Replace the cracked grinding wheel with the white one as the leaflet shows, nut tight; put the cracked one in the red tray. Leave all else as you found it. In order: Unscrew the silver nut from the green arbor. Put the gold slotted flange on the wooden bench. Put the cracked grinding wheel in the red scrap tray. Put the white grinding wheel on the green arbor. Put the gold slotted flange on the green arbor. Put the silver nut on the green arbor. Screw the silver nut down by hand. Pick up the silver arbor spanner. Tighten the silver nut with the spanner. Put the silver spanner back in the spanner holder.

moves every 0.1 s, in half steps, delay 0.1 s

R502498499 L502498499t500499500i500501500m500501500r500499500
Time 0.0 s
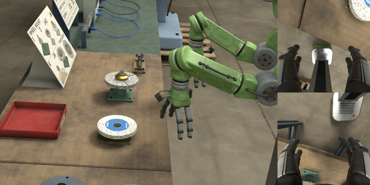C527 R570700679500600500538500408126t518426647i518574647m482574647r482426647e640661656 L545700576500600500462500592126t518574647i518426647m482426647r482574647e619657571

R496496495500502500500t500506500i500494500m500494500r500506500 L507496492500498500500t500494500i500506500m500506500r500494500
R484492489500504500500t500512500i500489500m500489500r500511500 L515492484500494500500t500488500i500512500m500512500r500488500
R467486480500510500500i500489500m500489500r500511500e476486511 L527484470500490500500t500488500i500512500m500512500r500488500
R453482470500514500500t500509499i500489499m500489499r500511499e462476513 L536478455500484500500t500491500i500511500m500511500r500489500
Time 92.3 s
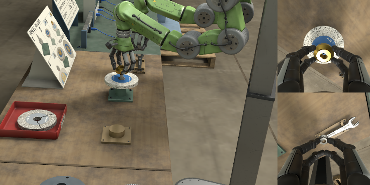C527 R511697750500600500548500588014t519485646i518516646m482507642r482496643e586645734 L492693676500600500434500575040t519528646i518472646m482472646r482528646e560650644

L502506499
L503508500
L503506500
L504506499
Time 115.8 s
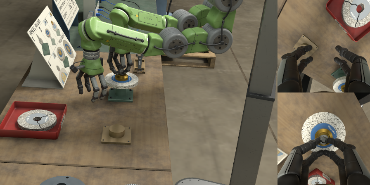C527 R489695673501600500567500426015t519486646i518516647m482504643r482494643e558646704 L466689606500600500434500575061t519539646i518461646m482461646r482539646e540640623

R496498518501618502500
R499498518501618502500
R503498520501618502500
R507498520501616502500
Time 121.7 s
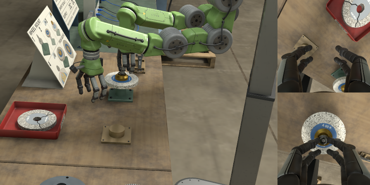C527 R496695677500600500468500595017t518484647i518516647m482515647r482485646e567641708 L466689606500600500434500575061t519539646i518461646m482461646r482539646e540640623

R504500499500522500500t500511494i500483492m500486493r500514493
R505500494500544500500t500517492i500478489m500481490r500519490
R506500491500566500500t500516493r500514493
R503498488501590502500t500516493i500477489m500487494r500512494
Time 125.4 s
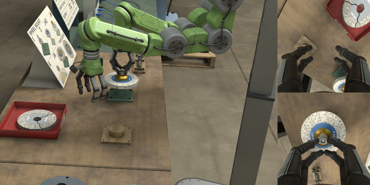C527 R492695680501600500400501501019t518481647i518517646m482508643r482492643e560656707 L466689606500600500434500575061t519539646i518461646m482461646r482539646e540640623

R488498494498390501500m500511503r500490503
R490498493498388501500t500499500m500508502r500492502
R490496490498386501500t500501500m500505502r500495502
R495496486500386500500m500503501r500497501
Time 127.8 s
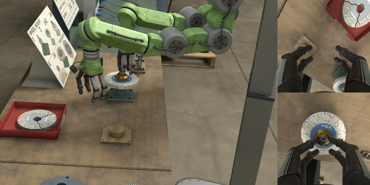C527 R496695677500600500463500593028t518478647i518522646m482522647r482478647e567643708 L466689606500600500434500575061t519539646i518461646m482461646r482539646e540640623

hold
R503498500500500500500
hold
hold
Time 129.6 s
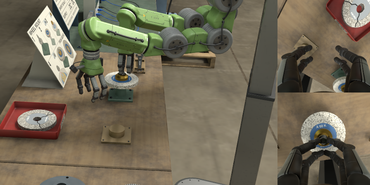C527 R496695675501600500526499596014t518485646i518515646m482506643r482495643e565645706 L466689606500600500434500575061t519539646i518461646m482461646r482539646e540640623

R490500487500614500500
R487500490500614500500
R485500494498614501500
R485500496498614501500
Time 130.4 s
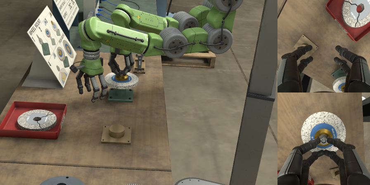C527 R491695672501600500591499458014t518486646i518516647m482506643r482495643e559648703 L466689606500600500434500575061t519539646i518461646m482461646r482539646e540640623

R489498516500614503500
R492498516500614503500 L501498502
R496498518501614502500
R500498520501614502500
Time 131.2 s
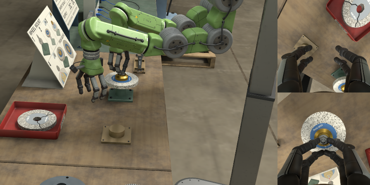C527 R489695678500600500444500417014t519485647i518515646m482506643r482495643e558652706 L466689606500600500434500575061t519539646i518461646m482461646r482539646e540640623

R509500508500566500500
R504498505500524500500
hold
hold
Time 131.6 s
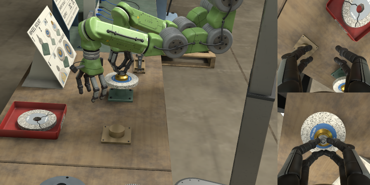C527 R490695679500600499410500456014t518484647i518515646m482506643r482495643e559654707 L466689606500600500434500575061t519539646i518461646m482461646r482539646e540640623

Rt500508497i500488495m500494497r500506497
Rt500501500i500501500m500499500r500501500
Rt500499500m500501500r500499500
Rt500499500i500502500m500502500r500498500
Rt500498500i500503500m500502500r500498500
R502500503t500498500i500503500m500503500r500497500
Rt500492499i500509500m500512502r500488502
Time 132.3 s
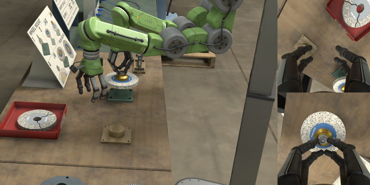C527 R490695679500600499410500456019t518481647i518516646m482508643r482492643e559654707 L466689606500600500434500575061t519539646i518461646m482461646r482539646e540640623

Rt500490499i500509500m500515502r500485502
Rt500492499i500507500m500514502r500486502
Rt500498500m500509502r500491502
Rt500502500r500495501
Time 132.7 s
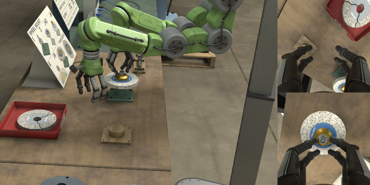C527 R490696680500600500410500456037t518472646i518525647m482521645r482479645e559654707 L466689606500600500434500575061t519539646i518461646m482461646r482539646e540640623

hold
R504486505m500501500
R506466508503500500500
R513464530503504500500
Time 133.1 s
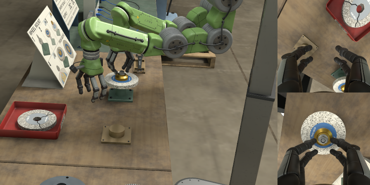C527 R490695680500600499410500456036t518474646i518526647m482525647r482475646e559654707 L466689606500600500434500575061t519539646i518461646m482461646r482539646e540640623

R523484568500512500500
R531502594500518500500
R535508604502520499500
R536512605502518499500
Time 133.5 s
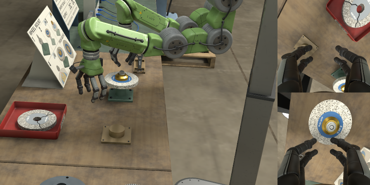C527 R494691692499600500407500463036t518474646i518526647m482526646r482474646e564656713 L466689606500600501434500575061t519539646i518461646m482461646r482539646e540640623

R535514604502518499500
R533516600502520499500
R533520600502520499500
R533526600502518499500
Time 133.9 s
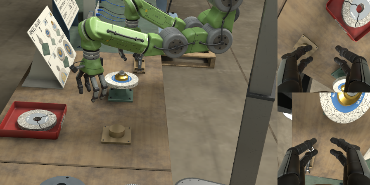C527 R501693715499600501403500476036t518474646i518526647m482526646r482474646e573659723 L466689606500600500434500575061t519539646i518461646m482461646r482539646e540640623

R533528600500518500500
R533530600500518500500
R533534598502516499500
R530534587502514499500
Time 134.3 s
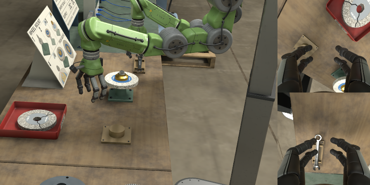C527 R508699736499600500400499490036t518474646i518526647m482526646r482474646e580664731 L466689606500600500434500575061t519539646i518461646m482461646r482539646e540640623

R523528570502514499500
R518520551502510499500
R514514535502506499500
R508508521501504502500
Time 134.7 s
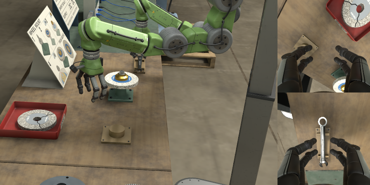C527 R513706752500600500400500500036t518474646i518526647m482526646r482474646e584668735 L466689606500600500434500575061t519539646i518461646m482461646r482539646e540640623

R504502509501502502500
hold
hold
hold
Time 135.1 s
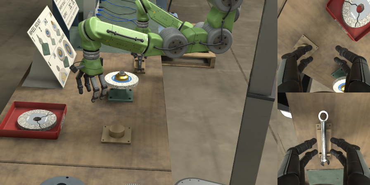C527 R514707755500600501400500502036t518474646i518526647m482526646r482474646e584669736 L466689606500600500434500575061t519539646i518461646m482461646r482539646e540640623

hold
R502498499
hold
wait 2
R501510502
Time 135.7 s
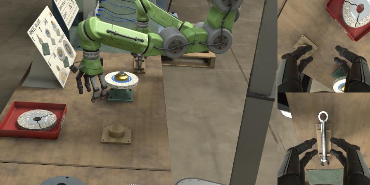C527 R513707755500600501400500502036t518474646i518526647m482526646r482474646e584669736 L466689606500600500434500575061t519539646i518461646m482461646r482539646e540640623

R501522504
R500534507
R502540509498502501500
R502536506
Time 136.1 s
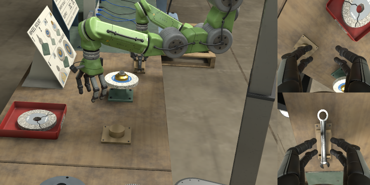C527 R513712755500600501400500502036t518474646i518526647m482526646r482474646e584670736 L466689606500600500434500575061t519539646i518461646m482461646r482539646e540640623

R502530503
R503520500500500500500
R503512500
R503506500
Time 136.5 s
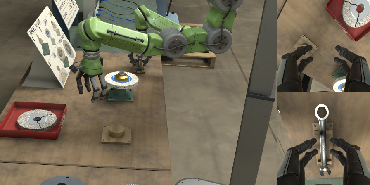C527 R513719756500600500400500503036t518474646i518526647m482526646r482474646e585672736 L466689606500600500434500575061t519539646i518461646m482461646r482539646e540640623

hold
hold
Rt500502500i500497500m500498500r500502500
Rt500508500i500492500m500492500r500508500
Rt500512500i500488500m500489500r500511500
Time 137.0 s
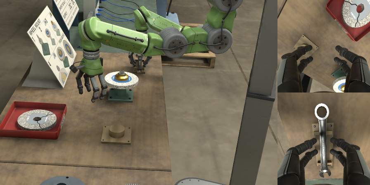C527 R513720756500600500400500503034t518475646i518525647m482525646r482475646e586672736 L466689606500600500434500575061t519539646i518461646m482461646r482539646e540640623

Rt500512500i500488500m500488500r500511500
Rt500502499i500496499m500496499r500503499
Rt500508496i500485493m500486494r500514494
Rt500519490i500472484m500472485r500528485
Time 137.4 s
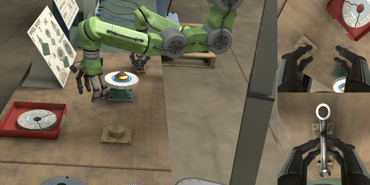C527 R513719756500600500400500503017t518484647i518516647m482516647r482483647e586672736 L466689606500600500434500575061t519539646i518461646m482461646r482539646e540640623

Rt500526486i500465479m500465479r500536479
Ri500467480m500467480
R503494500t500524487i500467481
R503488500r500534480
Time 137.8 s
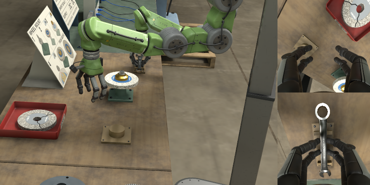C527 R513720756500600500400500503013t518485645i518514645m482514645r482485645e586672736 L466689606500600500434500575061t519539646i518461646m482461646r482539646e540640623

R503480500
R500474497
R495464494500494500500
R492460489500484500500
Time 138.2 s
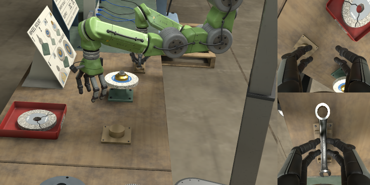C527 R513715756500600500400500502013t518486645i518514645m482514645r482485645e585671736 L466689606500600500434500575061t519539646i518461646m482461646r482539646e540640623

R489466486500464500500
R488476484500446500500
R486478481500438500500
R482476479500436500500
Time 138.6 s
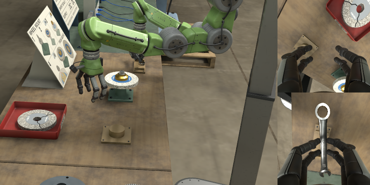C527 R510709753500600500404500471013t518486645i518514645m482514645r482485645e582668736 L466689606500600500434500575061t519539646i518461646m482461646r482539646e540640623

R479474476500436500500
R481476474498436501500
R481476474498436501500
R480476477501438502500
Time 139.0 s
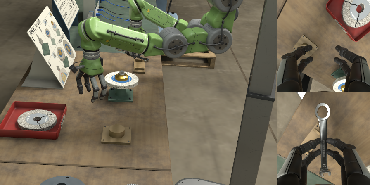C527 R505704747500600499429500429013t518486645i518514645m482514645r482485645e578664734 L466689606500600500434500575061t519539646i518461646m482461646r482539646e540640623

R480476477501438502500
R482478476498438501500
R481480474498436501500
R480482477501436502500
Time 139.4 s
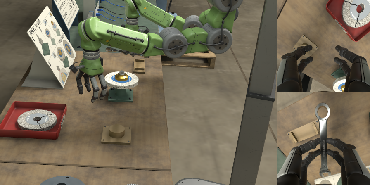C527 R500699741500600499470500405013t518486645i518514645m482514645r482485645e574660733 L466689606500600500434500575061t519539646i518461646m482461646r482539646e540640623

R480484477501438502500
R481484474498438501500
R481486474498438501500
R482490476500436500500
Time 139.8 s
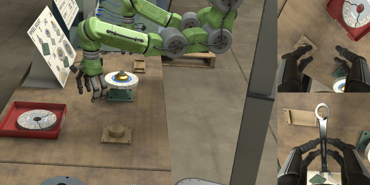C527 R495697736500600500518500402013t518486645i518514645m482514645r482485645e570656731 L466689606500600500434500575061t519539646i518461646m482461646r482539646e540640623

R480490477500436500500
R479492476500438503500
R481494474500438503500
R482496476498438501500
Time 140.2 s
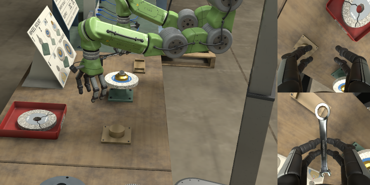C527 R490695730500600500562500422013t518486645i518514645m482514645r482485645e565652729 L466689606500600500434500575061t519539646i518461646m482461646r482539646e540640623

R481496474498436501500
R480498477501436502500
R482498476501438502500
R483496478498438501500
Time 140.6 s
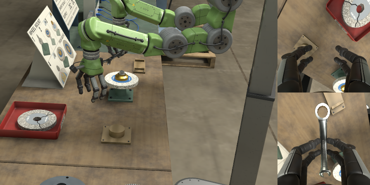C527 R485695725501600501592500460013t518486645i518514645m482514645r482485645e561648727 L466689606500600500434500575061t519539646i518461646m482461646r482539646e540640623

R487496480498436501500
R493496480498438501500
R497498470498454501500
R503500460498474501500
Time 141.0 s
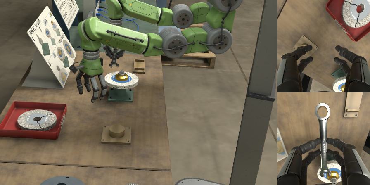C527 R482695719501600500600499505013t518486645i518514645m482514645r482485645e558645725 L466689606500600500434500575061t519539646i518461646m482461646r482539646e540640623

R508500461501486502500
R512500473500492500500
R510500487
R504498499498500501500
